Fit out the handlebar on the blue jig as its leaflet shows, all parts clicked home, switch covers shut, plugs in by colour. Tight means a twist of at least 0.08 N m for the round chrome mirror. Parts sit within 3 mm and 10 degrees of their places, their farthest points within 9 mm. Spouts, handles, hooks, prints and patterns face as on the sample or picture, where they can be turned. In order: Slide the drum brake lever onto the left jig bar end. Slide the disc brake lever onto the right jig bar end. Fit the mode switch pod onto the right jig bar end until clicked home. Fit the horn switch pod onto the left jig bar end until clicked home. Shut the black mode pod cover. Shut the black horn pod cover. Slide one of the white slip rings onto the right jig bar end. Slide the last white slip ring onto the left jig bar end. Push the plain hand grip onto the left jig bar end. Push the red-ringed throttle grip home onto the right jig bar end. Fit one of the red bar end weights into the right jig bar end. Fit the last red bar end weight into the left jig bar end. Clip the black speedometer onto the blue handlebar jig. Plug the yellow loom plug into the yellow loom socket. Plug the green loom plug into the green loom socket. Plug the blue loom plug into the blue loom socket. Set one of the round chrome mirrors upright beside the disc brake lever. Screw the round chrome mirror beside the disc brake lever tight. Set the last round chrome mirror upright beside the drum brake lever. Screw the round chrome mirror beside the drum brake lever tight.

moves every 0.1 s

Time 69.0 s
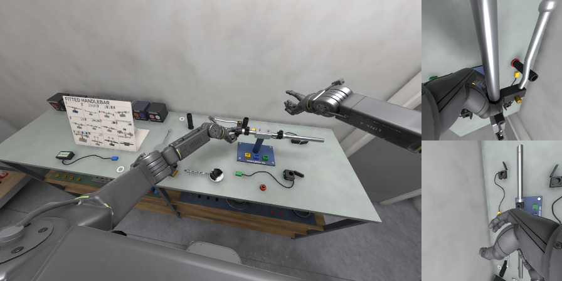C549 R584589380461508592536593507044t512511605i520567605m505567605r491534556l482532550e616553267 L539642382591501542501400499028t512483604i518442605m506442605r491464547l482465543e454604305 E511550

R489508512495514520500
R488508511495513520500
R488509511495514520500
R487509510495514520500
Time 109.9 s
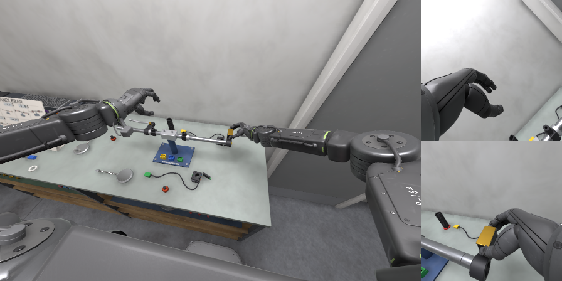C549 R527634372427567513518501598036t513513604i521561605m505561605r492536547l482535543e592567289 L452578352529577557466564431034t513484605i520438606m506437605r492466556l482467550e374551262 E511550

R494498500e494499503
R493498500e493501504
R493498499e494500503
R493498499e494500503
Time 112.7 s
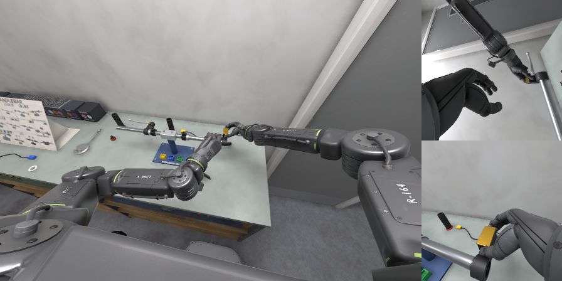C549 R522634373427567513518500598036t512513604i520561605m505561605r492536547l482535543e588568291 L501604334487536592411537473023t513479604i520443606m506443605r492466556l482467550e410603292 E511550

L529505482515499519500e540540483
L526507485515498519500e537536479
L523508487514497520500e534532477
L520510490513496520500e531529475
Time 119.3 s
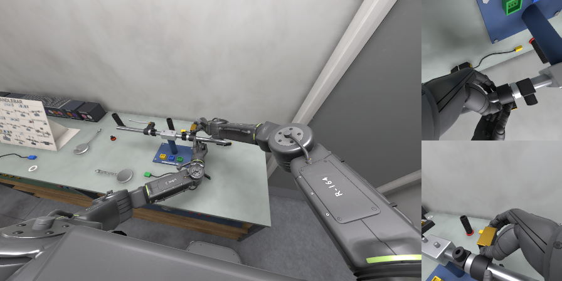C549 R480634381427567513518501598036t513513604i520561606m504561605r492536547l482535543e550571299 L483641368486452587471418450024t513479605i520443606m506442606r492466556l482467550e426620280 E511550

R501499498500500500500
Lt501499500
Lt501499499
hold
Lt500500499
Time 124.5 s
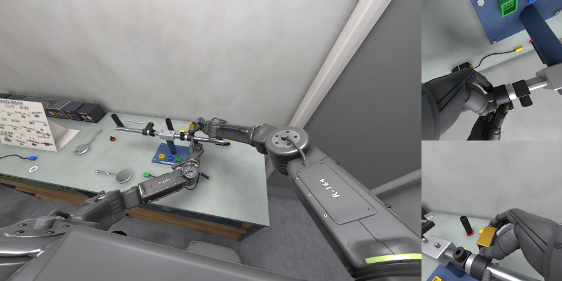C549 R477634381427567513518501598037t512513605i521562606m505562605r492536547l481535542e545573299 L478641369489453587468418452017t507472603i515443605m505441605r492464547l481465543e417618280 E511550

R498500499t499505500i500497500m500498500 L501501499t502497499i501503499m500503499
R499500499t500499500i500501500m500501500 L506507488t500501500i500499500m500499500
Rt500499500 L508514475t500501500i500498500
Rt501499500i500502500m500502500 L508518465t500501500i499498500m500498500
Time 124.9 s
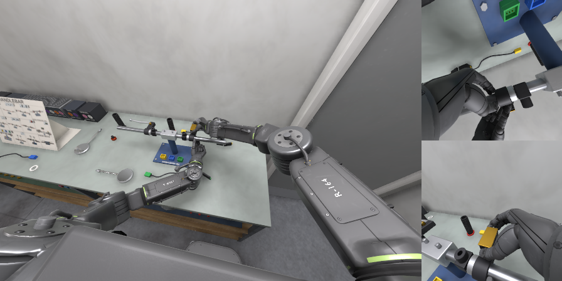C549 R480634381427568513518501598041t512510605i521563606m505563606r492536547l481535542e550573299 L482643365486453587470418451019t507474603i515443605m505441605r492464547l481465543e424620278 E511550

R502499497t501499500i500503500m500503500 L507517464t501507501i500494500m500496500r500500501l500500501
Rt501496500i500506500m500506500r500500501l500500501 L504511475t503508501i502495500m500497500r500501504l501502503
R505497497t500493500i500510500m500509500r500499504l501498502 Lt504508501i502497500r500501503l500501503
R513489496t500495500i499508500r500499503l500499503e520498501 L501502495t504505501i503499501r500501505l501502504
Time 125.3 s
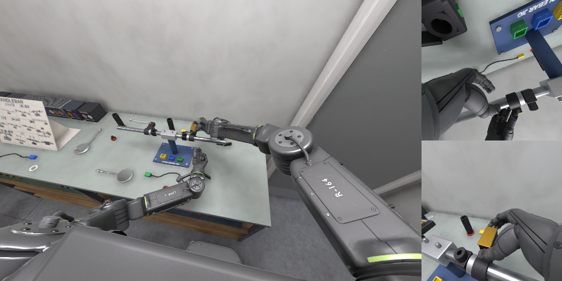C549 R480634381427567513518501598051t512507605i521570606m505569606r492536548l482534543e550573299 L483648357486452587471418451031t510481604i517438605m505437606r492465550l482466546e424623274 E511550

R524478494t500498500r500498505l501498503e538493501 Li503500501r500501504l500501503
R530471493r500500503l500499504e545487500 Lr500501504l500501503
R530471493r500500503
R521480494r500500502l500500503
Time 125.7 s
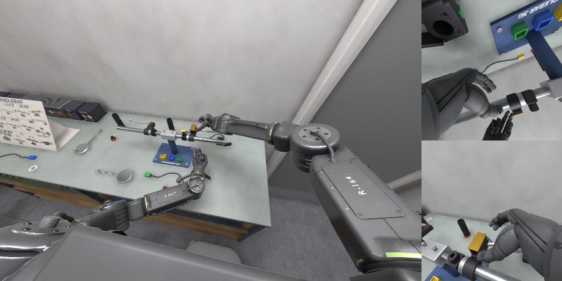C549 R488626380427568513518501598057t512504605i520574606m505573606r492535553l482532548e563570299 L483648356486452587471418451034t512484605i519438606m505437605r492466555l482467549e424623273 E511550

hold
Ri500499500r500500501
Rr500500501l501500501
R500499498
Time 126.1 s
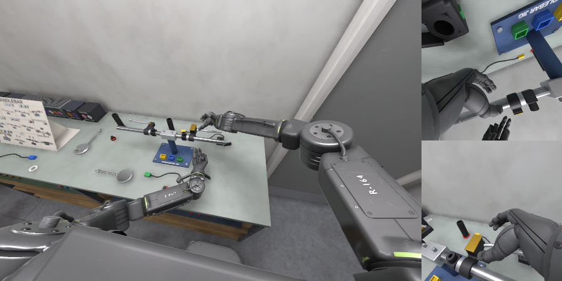C549 R491624379427567513518501598057t512504605i520574606m505573606r492534555l482532549e566568299 L483648356486452587471418450034t512484605i520438606m505437605r492466555l482467549e424623274 E511550

Rr500499501
hold
L500499492499499497500
L497499481498499491500
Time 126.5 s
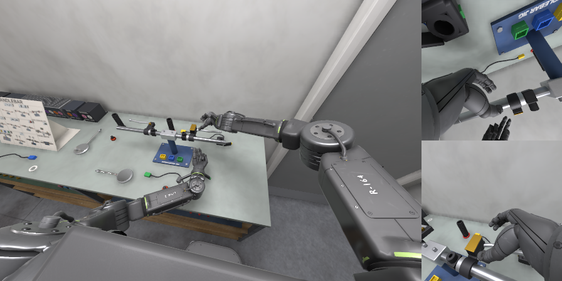C549 R491624379427567513518501598057t512504605i520573606m505573606r492534556l483532550e566568299 L483648356485453587470418451034t512484605i520438606m505437605r492466555l482467549e424623273 E511550

L495496474496498485500
L493492472495497481500
L493486478495497478500
L493482484495496477500
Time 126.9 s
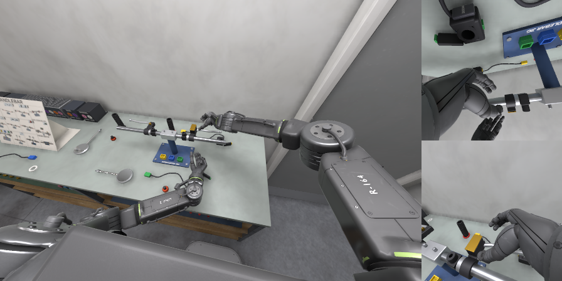C549 R491624379427567513518501598057t512504605i520573606m505573606r492533556l483532550e567568299 L481647348475462589456423454034t512484605i520438606m505437605r492466555l482467549e420623268 E511550

L492480491495497477500
L492478494494496477500
L491476497494497477500e486494499
L492476498494497476500e487493500
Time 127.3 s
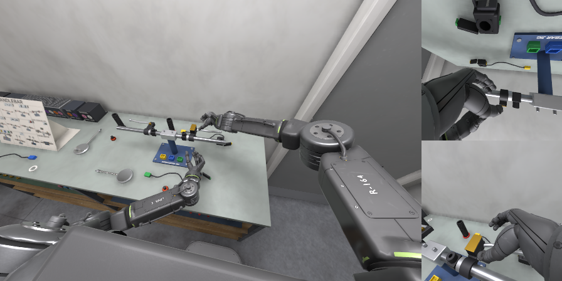C549 R491624379427567513518501598057t512504605i520573606m505573606r492533556l483532550e566568299 L477640346463477590438434458034t512484605i520438606m505437605r492466555l482467549e415622265 E511550

L492475499495497476500
L491474500495496477500
L491474501494496477500
L491474501494497477500
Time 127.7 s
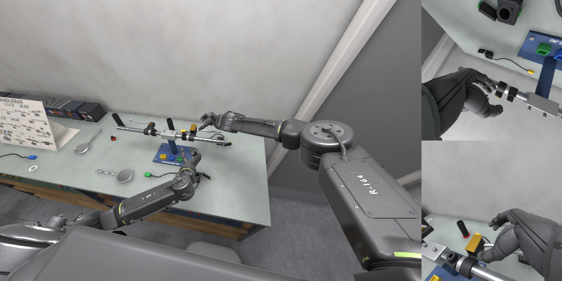C549 R491624379427567513518501598057t512504605i520573606m505573606r492533556l483532550e566568299 L474633346455495589424450459034t512484605i520438606m505437605r492466555l482467549e411619265 E511550

L491474502494497477500
L491474502494497477500
L491473502494496477500
L491473502495496477500
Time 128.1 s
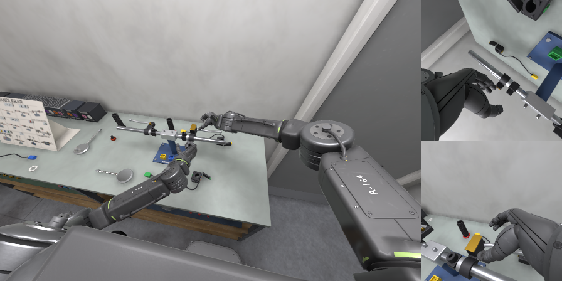C549 R491624379427567513518501598057t512504605i520573606m505573606r492533556l483532550e567568299 L471625347453515587414469459034t512484605i520438606m505437605r492466555l482467549e407617265 E511550

L491473502495496477500
L490473502495497477500
L490474502494497477500
L490474501494497477500
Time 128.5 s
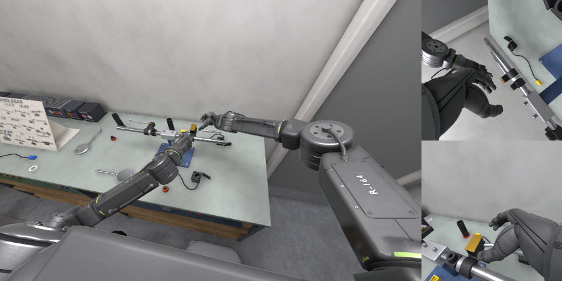C549 R491624379427567513518501598057t512504605i520573606m505573606r492533556l483532550e566568299 L467617348456533584410490457034t512484605i520438606m505437605r492466555l482467549e403614266 E511550

L490474502494497477500
L490473502494497477500
L490474502494497477500
L489474502494496476500
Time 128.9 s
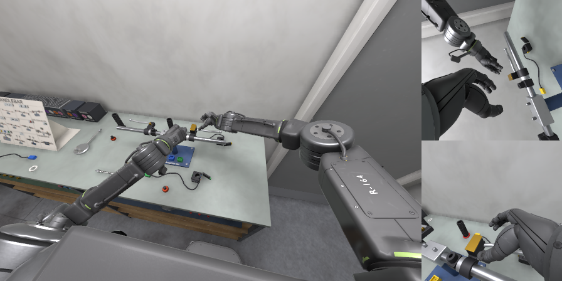C549 R491624379427567513518501598057t512504605i520573606m505573606r492533556l483532550e567568299 L464609349465551579412510454034t512484605i520438606m505437605r492466555l482467549e400611266 E511550

L489474501494496476500
L489474502495496477500
L489474502495497477500
L489475502495497477500
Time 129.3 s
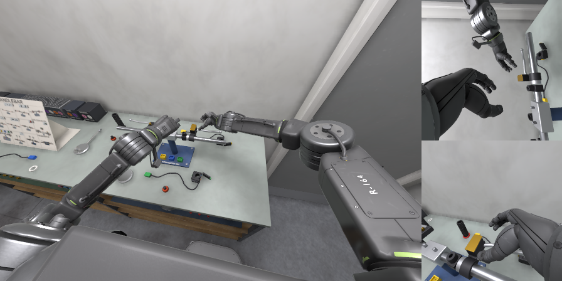C549 R491624379427567513518501598057t512504605i520573606m505573606r492533556l483532550e567568299 L461601350478564573419530449034t512484605i520438606m505437605r492466555l482467549e397608266 E511550

L489475502494497477500
L489475502494496477500
L489475502494496477500
L489475502494496477500
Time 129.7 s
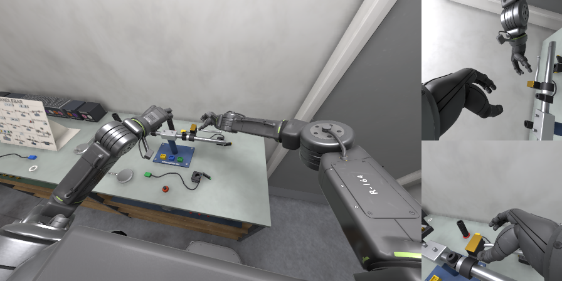C549 R491624379427567513518501598057t512504605i520573606m505573606r492533556l483532550e567568299 L457593351493574567432546443034t512484605i520438606m505437605r492466555l482467549e395607265 E511550

L488475502494497477500
L488475502494497477500
L488475502495497477500
L489476502495496477500
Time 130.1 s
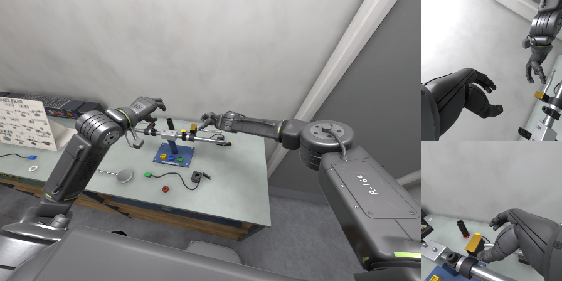C549 R491624379427567513518501598057t512504605i520573606m505573606r492533556l483532550e567568299 L454585352512578561448558437034t512484605i520438606m505437605r492466555l482467549e395606265 E511550

L490478501495497478500
L492482501495497482500
L494487500497498487500
hold
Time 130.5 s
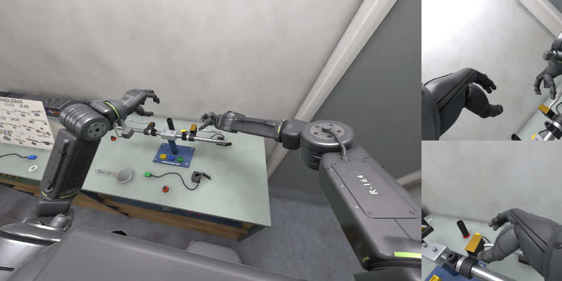C549 R491624379427567513518501598057t512504605i520573606m505573606r492533556l483532550e567568299 L451579353527577557464563432034t512484605i520438606m505437605r492466555l482467549e396608266 E511550

hold
hold
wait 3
L502499498
hold
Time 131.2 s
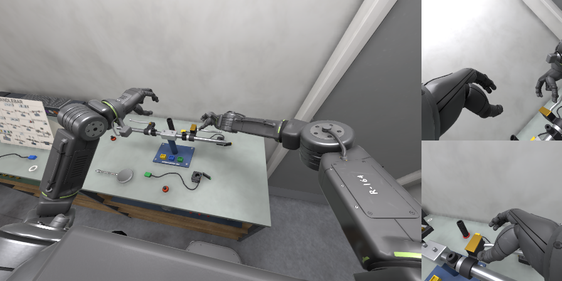C549 R491624379427567513518501598057t512504605i520573606m505573606r492533556l483532550e567568299 L451578353529577557466564431034t512484605i520438606m505437605r492466555l482467549e397608266 E511550

hold
hold
hold
B500507500
B500520500
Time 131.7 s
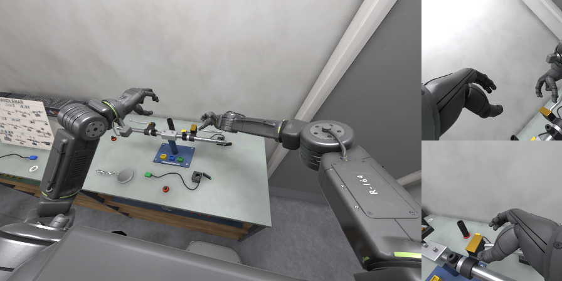C549 R490624379427567513518501598057t512504605i520573606m505573606r492533556l483532550e566568299 L450578353528577558465564431034t512484605i520438606m505437605r492466555l482467549e396608266 E511550

B501533501
B501543501
B501548502
B501549501
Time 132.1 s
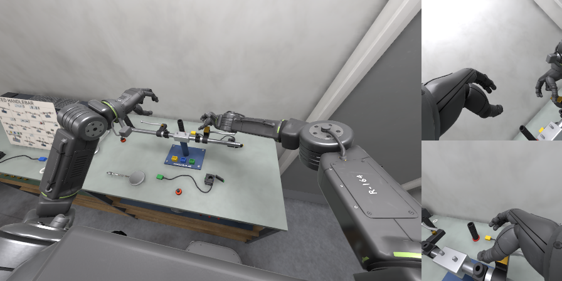C549 R491624379427568513518501598057t512504605i520573606m505573606r492533556l483532550e570568298 L451578353529577557466564431034t512484605i520438606m505437605r492466555l482467549e400608265 E511550

B501545501
B501536501
B501523501
B500510500
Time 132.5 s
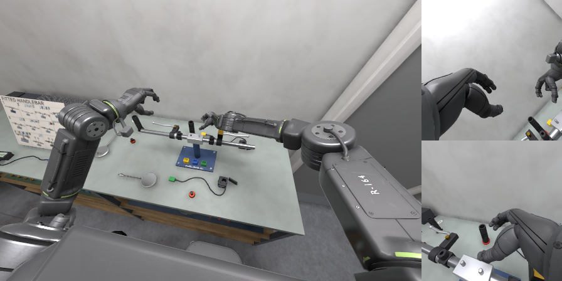C550 R493624379428568513518501598057t512504605i520573606m505573606r492533556l483532550e570568298 L452578353529577557466564431034t512484605i520438606m505437605r492466555l482467549e400608266 E511550

hold
hold
hold
hold
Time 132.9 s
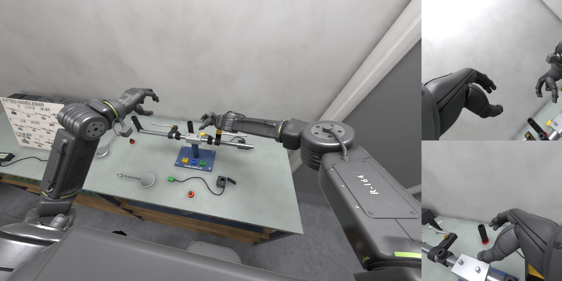C549 R491624379427567513518501598057t512504605i520573606m505573606r492533556l483532550e566568299 L451578353528577558466564431034t512484605i520438606m505437605r492466555l482467549e396608266 E511550

hold
hold
hold
hold
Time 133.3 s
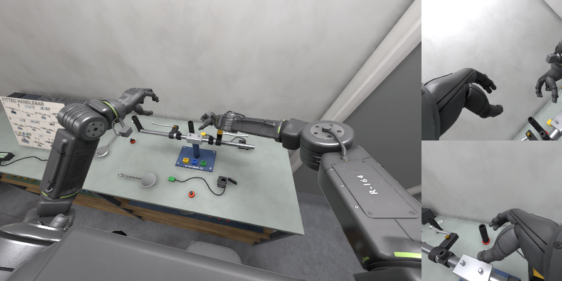C549 R491624379427568513518501598057t512504605i520573606m505573606r492533556l483532550e567568299 L451578353529577557466564431034t512484605i520438606m505437605r492466555l482467549e397608266 E511550

R510489484499501495500t500497500i500504500m500504500
R516480470498501490500t500495500i500506500m500506500
R524473455497502485500
R528475445496502482500e538458492 L500499498
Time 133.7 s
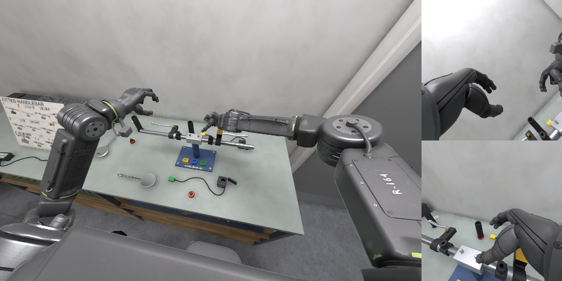C549 R496618370436575513520501598066t512500605i520579606m505579606r492533556l483532550e575563297 L451578353529577557466564431034t512484605i520438606m505437605r492466555l482467549e397608266 E511550

R531487439496502480500e532461490 Le500499501
R532503438495502479500e524471491
R530521440495502479500e516485493
R528534444495501481500e511498495
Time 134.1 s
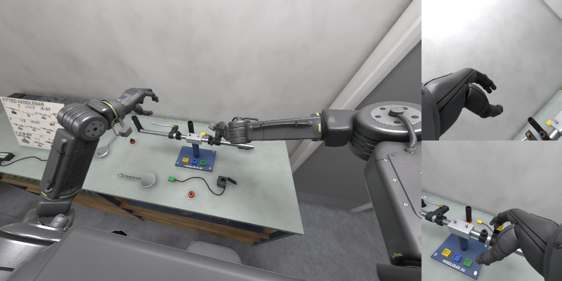C549 R506620351455589510523501597067t512499605i520579606m505579606r492533556l483532550e584553295 L450578353529577557466564431034t512484605i520438606m505437605r492466555l482467549e396608266 E511550

R525545449496501483500e506509498
R524550454496501485500
R522555457497501487500
R520559460497501488500e496531500
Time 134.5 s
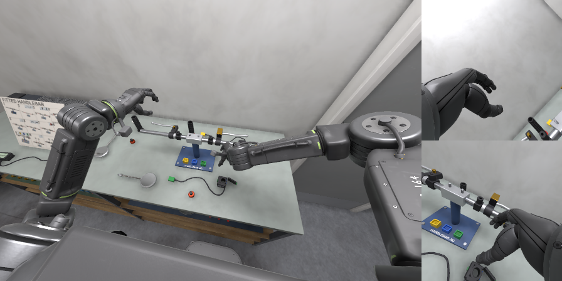C549 R514637335470595507525501597068t512499605i520579606m505579606r492533556l483532550e586558293 L450578353529577557466564431034t512484605i520438606m505437605r492466555l482467549e397608266 E511550

R516562465498501489500e492537500
R513562472498501490500e487538500
R508557482498501492500e485536500
R504548490499501494500e486534498
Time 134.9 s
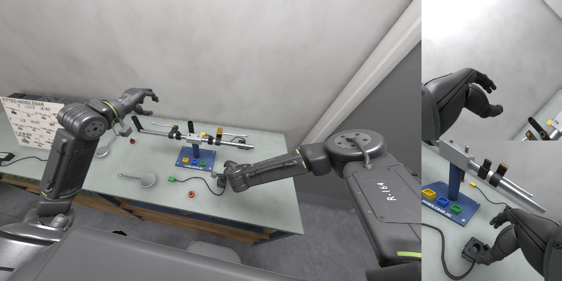C549 R518658327481598505526500597068t512499605i520579606m505579606r492533556l483532550e583570293 L450578353529577557466564431034t512484605i520438606m505437605r492466555l482467549e397608266 E511550

R502531495e492525497
Re497514497
hold
R501500499
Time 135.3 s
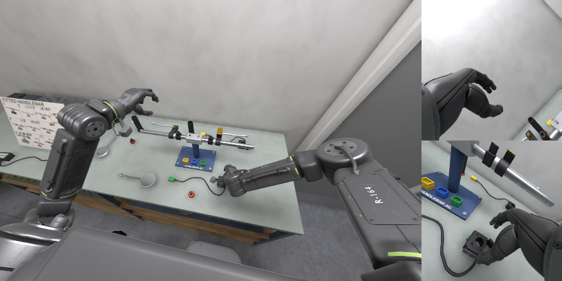C549 R518664326483598505526500597068t512499605i520579606m505579606r492533556l483532550e581577293 L450578353529577557466564431034t512484605i520438606m505437605r492466555l482467549e397608266 E511550

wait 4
R501499500
hold
hold
hold
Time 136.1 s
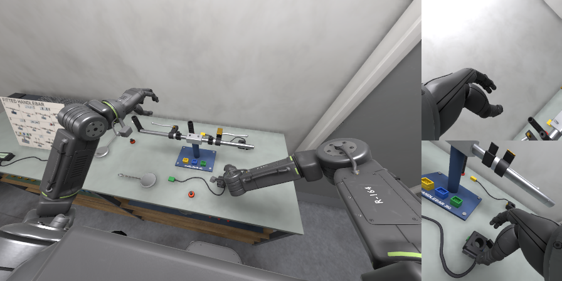C549 R518664327483598505526500597068t512499605i520579606m505579606r492533556l483532550e581577293 L450578353529577557466564431034t512484605i520438606m505437605r492466555l482467549e397608266 E511550

R500510500500499500500
R499521500500497500500e497519495
R498528500e497528491
R497529499500497500500
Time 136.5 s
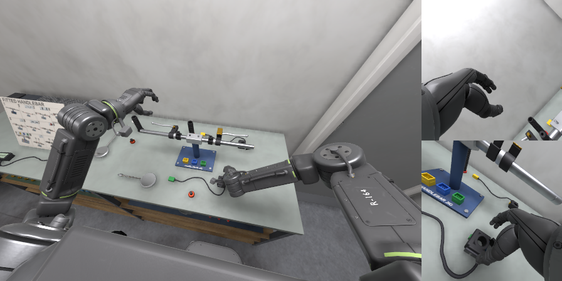C549 R518669327483598504524500597068t512499605i520579606m505579606r492533556l483532550e580581291 L450578353529577557466564431034t512484605i520438606m505437605r492466555l482467549e397608266 E511550

R498527499
R497523499
R498515499
hold
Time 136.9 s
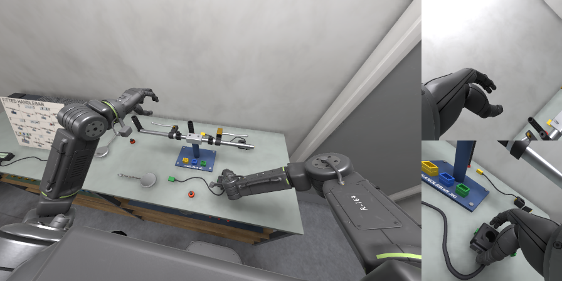C549 R517677327483598504522500597068t512499605i520579606m505579606r492533556l483532550e578588289 L450578353529577557466564431034t512484605i520438606m505437605r492466555l482467549e397608266 E511550

R501502499
Rt500502500i500499500m500498500
Rt500504500i500497500m500495500
hold
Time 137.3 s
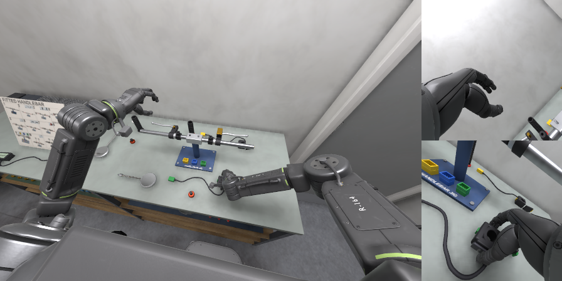C549 R517678327483598504522500597064t512501605i520578606m505577606r492533556l483532550e578589289 L450578353529577557466564431034t512484605i520438606m505437605r492466555l482467549e397608266 E511550

Rt500504500i500497500m500495500
Rt500504500i500497500m500495500
Ri500497500m500495500
Rt500504500i500497500m500495500
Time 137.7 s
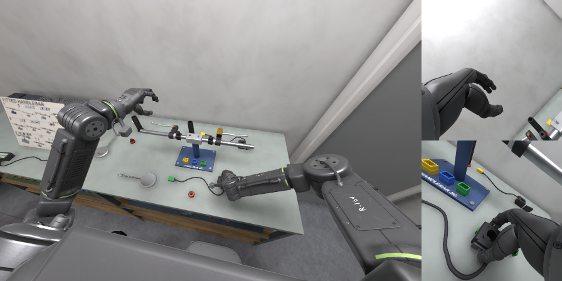C549 R517678327483598504523500597055t513506605i520574606m505571606r492533556l483532550e578589289 L450578353529577557466564431034t512484605i520438606m505437605r492466555l482467549e397608266 E511550

Ri500497500m500495500
Rt500503500i500497500m500495500
Rt500504500i500497500m500498500
Rt500499500i500496500m500500499
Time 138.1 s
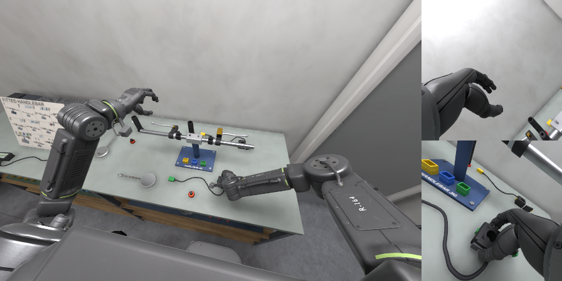C549 R517678327483598504523500597048t513508605i520570606m505567606r492533556l483532550e578589289 L450578353529577557466564431034t512484605i520438606m505437605r492466555l482467549e397608266 E511550

hold
Ri500496500
Ri500495500
hold
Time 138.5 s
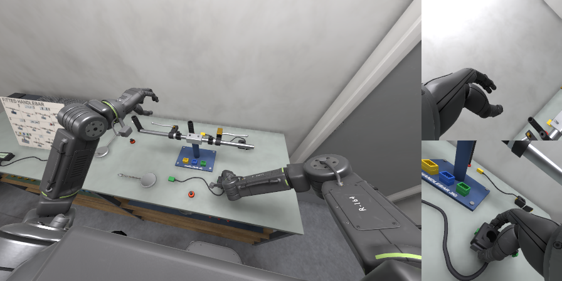C549 R517678327483598504523500597048t512506605i520566606m505567605r492533556l483532550e578589289 L450578353529577557466564431034t512484605i520438606m505437605r492466555l482467549e397608266 E511550

Rt501514499i500494499m500494499r500500499l500501499
Rt502530494i499488497m500487497r500500498l500500498
Rt503540489i498482496m499483495r500500497
Ri498481496m499483495l500500498
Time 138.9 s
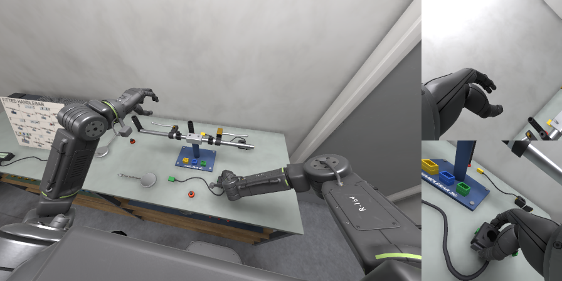C549 R517678327483598504523500597043t512510605i519566605m505566604r492533553l482533548e578589289 L450578353529577557466564431034t512484605i520438606m505437605r492466555l482467549e397608266 E511550

Rt504539488i498478495m499480494r500500498l501500498
Rr500500498
Rt504539487r500500498l500500498
hold
Rr500500498l500500498
hold
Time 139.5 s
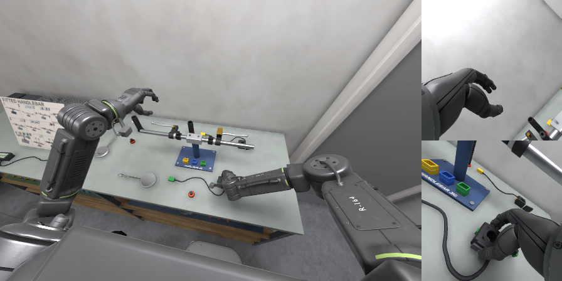C549 R517678327483598504523500597043t513510605i519565605m505565605r492533550l482533545e578589289 L450578353529577557466564431034t512484605i520438606m505437605r492466555l482467549e397608266 E511550

R501493499
R501482499r499501498l500501499
R501470499500500501500e510480505
R501461499500500503500e514473506
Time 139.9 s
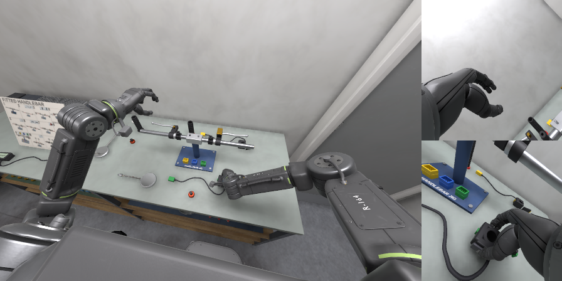C549 R517673327483598504523500597043t513510605i519565605m505565605r492534548l482533544e580586290 L450578353529577557466564431034t512484605i520438606m505437605r492466555l482467549e397608266 E511550

R501454499500500508500e522472502
R502449499500501514500e531472496
R503447498500501519500e538474489
R504447498500501522500e540477484
